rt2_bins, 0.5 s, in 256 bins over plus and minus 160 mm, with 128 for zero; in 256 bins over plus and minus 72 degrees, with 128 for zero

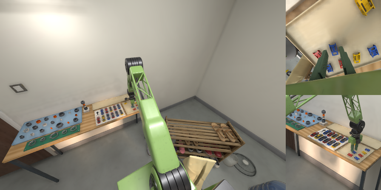R 912 -143 25, 0 0 -100, 97 -23 0, 33. Base. Camera 17 156 930, 71 -36 -61, -45 -89 0

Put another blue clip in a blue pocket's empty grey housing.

0 129 128 117 129 128 128 218 128 128 128
